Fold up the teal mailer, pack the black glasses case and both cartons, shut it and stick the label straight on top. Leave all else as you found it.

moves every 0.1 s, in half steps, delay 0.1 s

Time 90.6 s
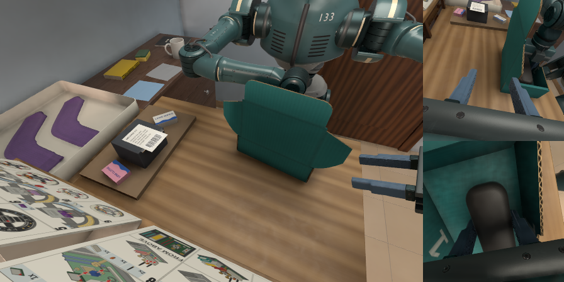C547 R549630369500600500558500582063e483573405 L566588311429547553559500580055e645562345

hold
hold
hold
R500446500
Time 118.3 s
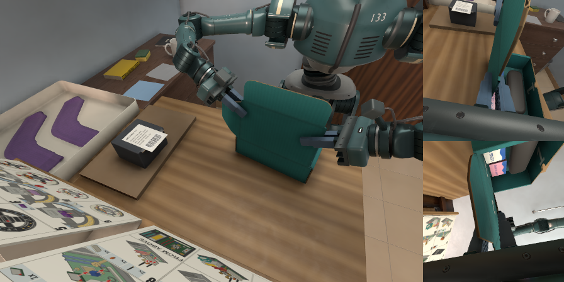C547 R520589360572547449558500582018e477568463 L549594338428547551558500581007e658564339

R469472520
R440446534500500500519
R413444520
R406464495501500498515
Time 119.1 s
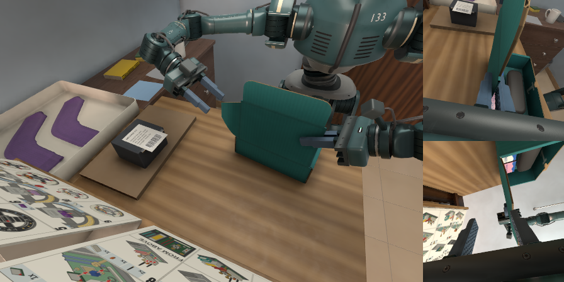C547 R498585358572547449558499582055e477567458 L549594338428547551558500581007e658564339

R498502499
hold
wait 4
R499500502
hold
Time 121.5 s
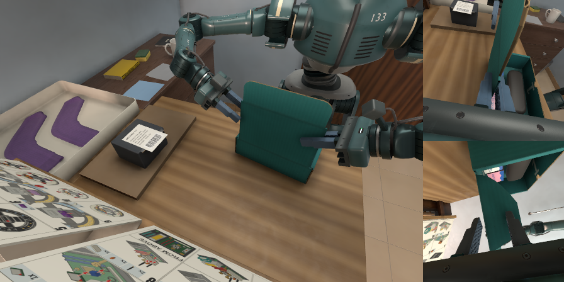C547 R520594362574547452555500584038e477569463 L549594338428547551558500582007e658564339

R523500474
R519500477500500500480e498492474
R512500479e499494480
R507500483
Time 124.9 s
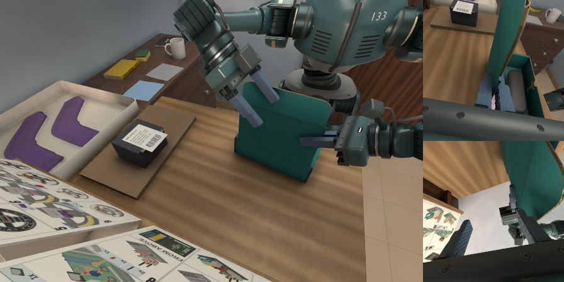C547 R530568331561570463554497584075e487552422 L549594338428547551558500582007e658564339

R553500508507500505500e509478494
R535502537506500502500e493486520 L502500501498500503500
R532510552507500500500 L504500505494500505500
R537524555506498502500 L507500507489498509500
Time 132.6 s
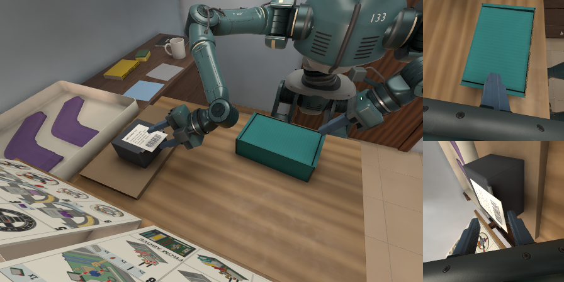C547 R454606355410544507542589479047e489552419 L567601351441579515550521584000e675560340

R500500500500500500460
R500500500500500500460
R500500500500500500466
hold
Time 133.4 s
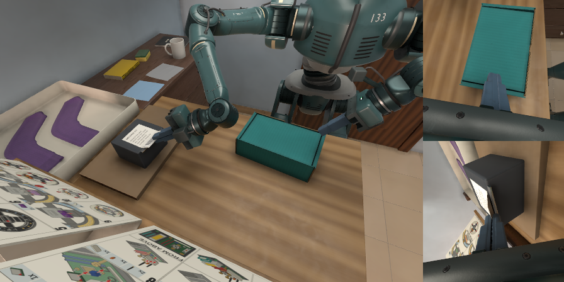C547 R454606355410544507542589479000e489552419 L567601351441579515550521584000e675560340

hold
R515450493498498499500
R529408486498492499500
R545406485498474499500e496444534
R545444492500456500500
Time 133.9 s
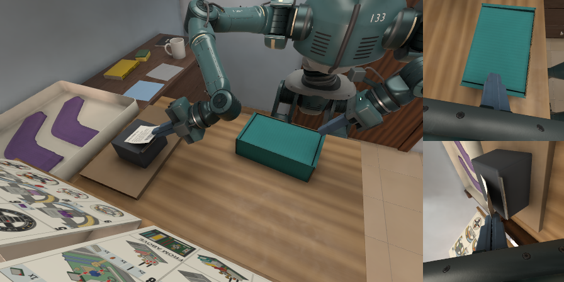C547 R458594353410544502543588481000e489545422 L567601351441579515550521584000e675560340

R545476495502448501500
R545492495500446500500
R547498492500446500500
R548500494500446500500
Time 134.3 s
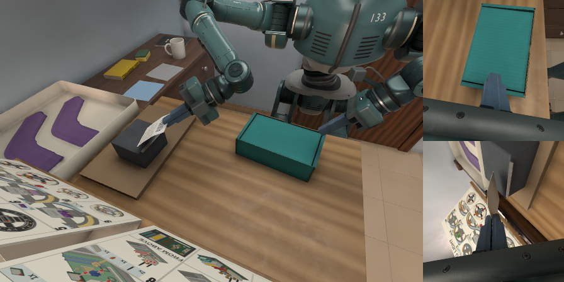C547 R468590352416544469547588498000e484542435 L567601351441579515550521584000e675560340

R549502495500446500500
R551502497500446500500e477528572
R551500497500446500500
R551500497500444500500e484542572
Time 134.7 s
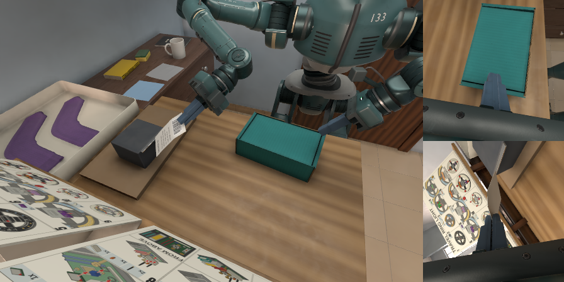C547 R479590351434544440544588516000e479547450 L567601351441579515550521584000e675560340

R553500498502444501500e488544570
R553502501502446501500
R555502502500446500500
R557502503500444500500
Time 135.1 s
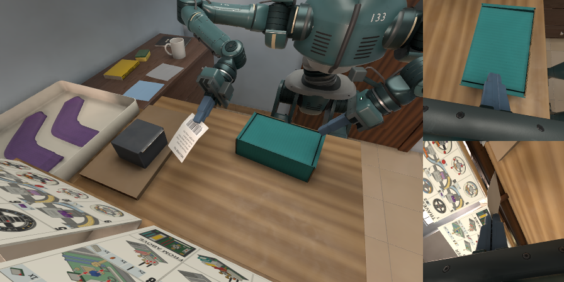C547 R491590351462544419534588532000e478554464 L567601351441579515550521584000e675560340

R557502503500444500500
R558502504503444500500
R560504505503444500500
R559502507500444500500e503512519
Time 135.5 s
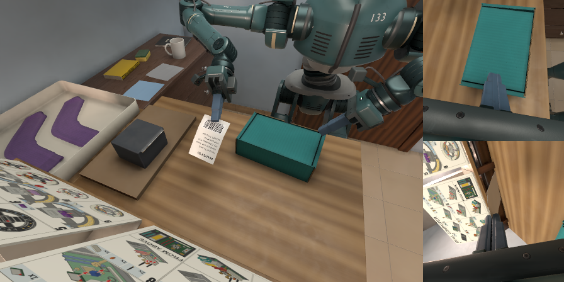C547 R503590353497545411520588544000e478558472 L567601351441579515550521584000e675560340

R554502506500448500500e500510510
R551500507500454500500e500506500
R550502508502456501500e498502496
R549502510502454501500e496508488
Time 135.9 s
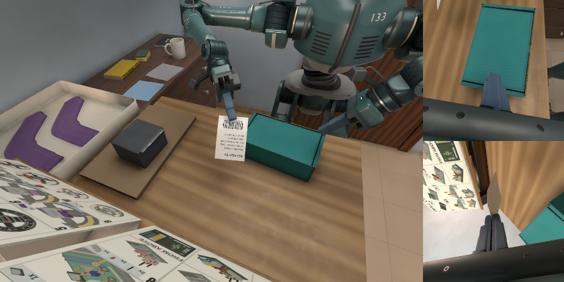C547 R513590354527544414504588547000e478560473 L567601351441579515550521584000e675560340

R551500511500450500500
R556500514498446499500
R559496514498444499500
R559498517500444500500
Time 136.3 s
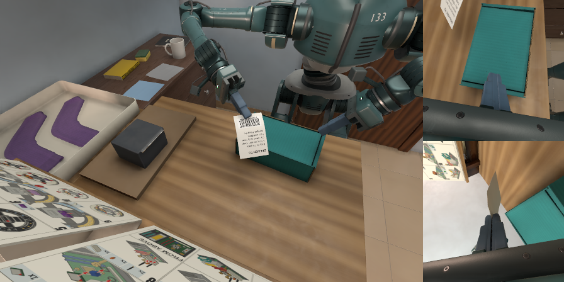C547 R523590357554544429488588545000e477561468 L567601351441579515550521584000e675560340

R558498518500444500500
R555498519498444499500
R553498518500444497500
R553502518500444500500e503494429
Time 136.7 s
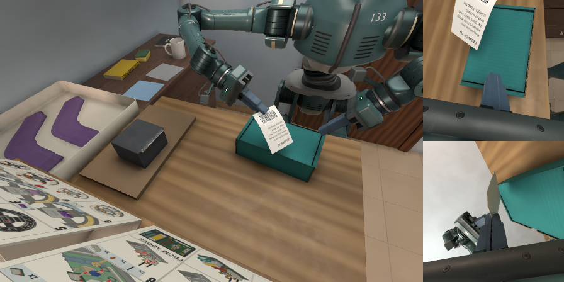C547 R535590360578544455471588537000e477561457 L567601351441579515550521584000e675560340

R552506517500448500500e506496429
R545516512500458500500e509498435
R535526505500470500500e507508451
R520520499e505506472
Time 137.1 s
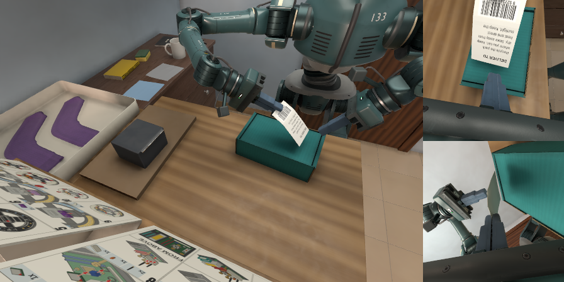C547 R545592363588544484461588525000e478561444 L567601351441579515550521584000e675560340

R508508499500496500500
hold
hold
R491528503
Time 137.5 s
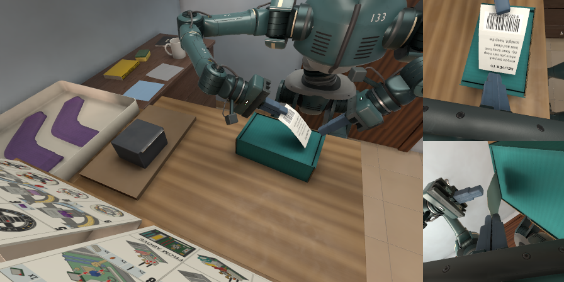C547 R547594363589544487460588524000e479561442 L567601351441579515550521584000e675560340

R481554506
R473568511e496538512 Le500498500
R471564514e497540518
R473554515e499538516
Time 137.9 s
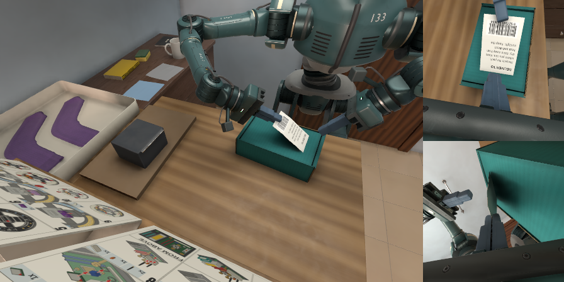C547 R543604365589544487460588524000e478568445 L567601351441579515550521584000e675560340

R479540512
R488522506
R495508504
hold
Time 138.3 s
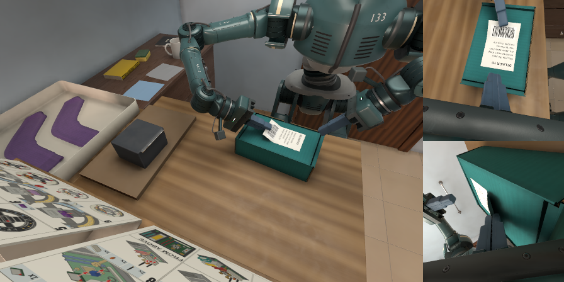C547 R539611367589544487460589523000e478571446 L567601351441579515550521584000e675560340

hold
L473518515
L446536528
L433546536
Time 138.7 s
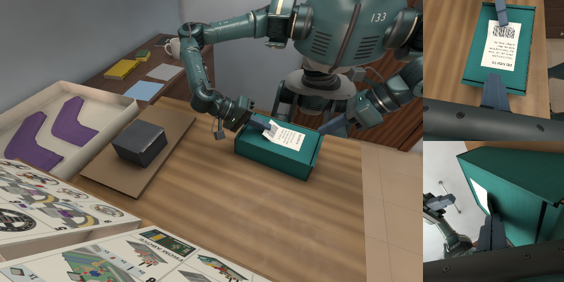C547 R539611367589544487460588523000e478571446 L564603353441579515550521584000e669561339

L438544533
L461542521
L485538507
L498522499
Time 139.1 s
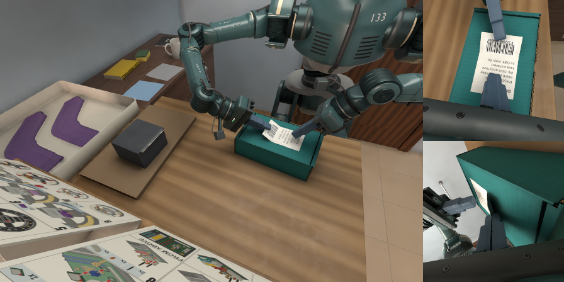C547 R539611367589544487460589523000e478571446 L553612358441579515550521584000e660565339

R500500500502500501514 L501514498
R500498500503500500500
R493494503 L501510498
R461484514e499500502 L501496498e500490500
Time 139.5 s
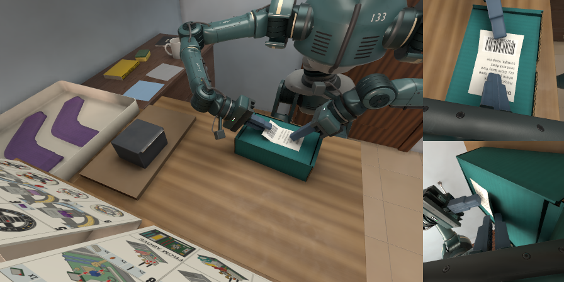C547 R539610367589544487459588523014e478571446 L553613358440578515549522584000e660565339

R422474528e494492537 L497484500e494482498
R405458531 L470480518e467484502
R412450524 L446488536e438486505
R429456514 L456510528
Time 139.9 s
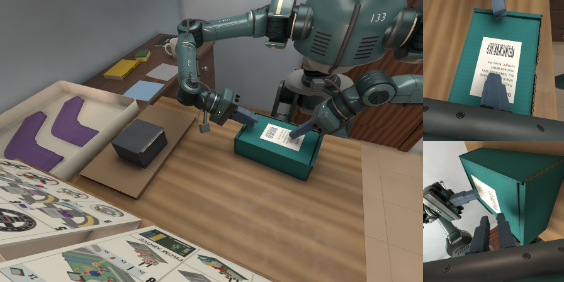C547 R524604371589544487459588524014e477569453 L549610361441579515550521584000e654562339

R445466513500500500526 L482526509
R457468524 L498522499
R459470537
R462476537 L501512498501500498500
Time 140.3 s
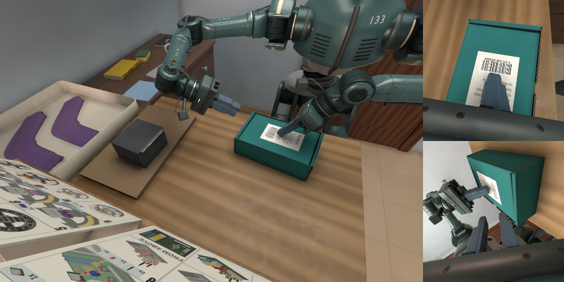C547 R513597375589544487459588524029e477568458 L545613363440579515549522584000e651563339

R472482527 L501510498
R486490512 L501498498
L496484502
R500500500e500490497 L470480518
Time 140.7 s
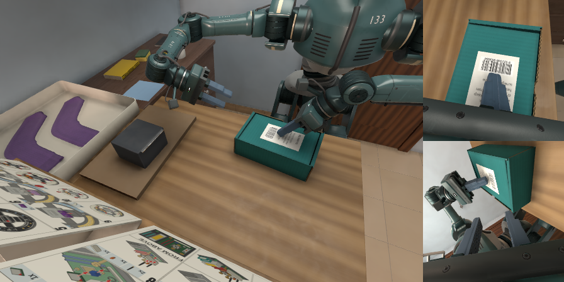C547 R508594380589544487459588524040e477567461 L545613363441579516550521584000e651563339

Re500490497 L444488534
L455510530
L482528512
L498522499
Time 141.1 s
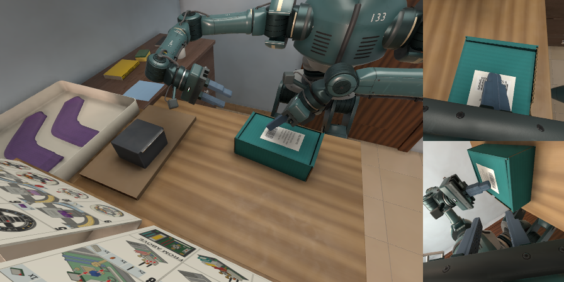C547 R508594380589544487459588524040e477566461 L537612368441579515550521584000e642562341

L501512498
hold
L503508500
L503490500
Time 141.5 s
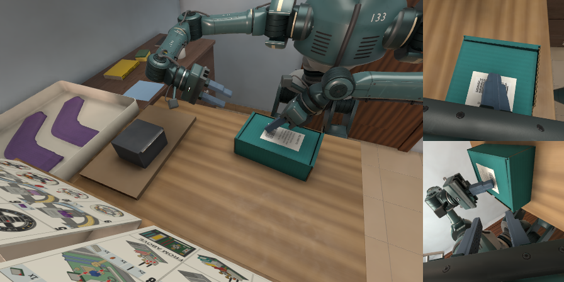C547 R508594380589544487459588524040e477566461 L537613368440579515549521584000e642563341

L508470496500500497540
L535452485
L565448472
L582450467
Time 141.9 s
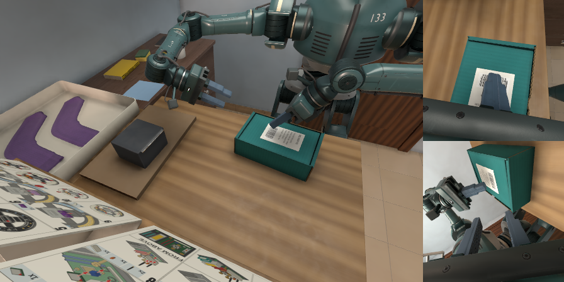C547 R508594380589544487459588524040e477566461 L543605365441579515550521584000e649559340

L584452466
L584452466
L582454467
L567462474
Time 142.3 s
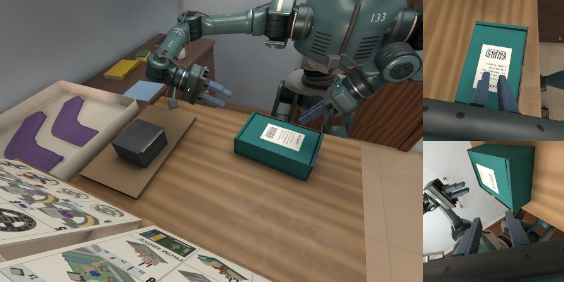C547 R508594380589544487459588524040e477566461 L561595358441579515549521584024e668556340

L549474483
L526486491
hold
hold
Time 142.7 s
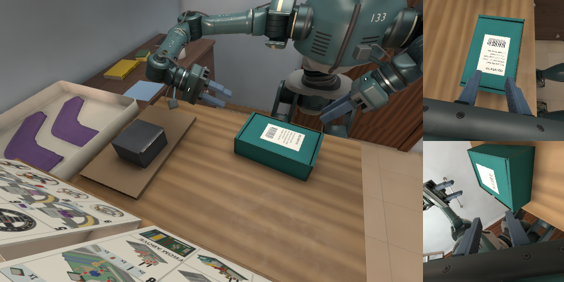C547 R508594380589544487459588524040e477566461 L568592356441579515550521584040e675555341

hold
hold
hold
hold
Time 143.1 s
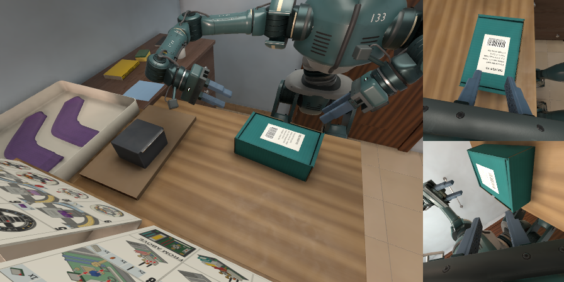C547 R508594380589544487459588524040e477566461 L567592356441579515550521584040e675555341

hold
hold
hold
hold
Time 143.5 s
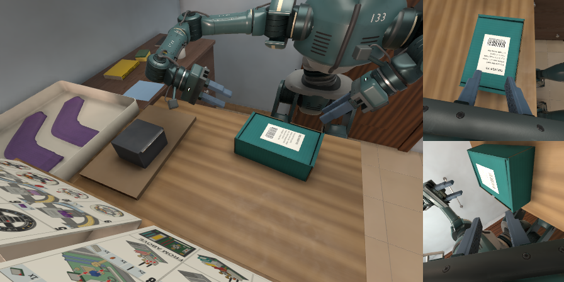C547 R508594380589544487459588524040e477566461 L567592356441579515550521584040e675555341

done
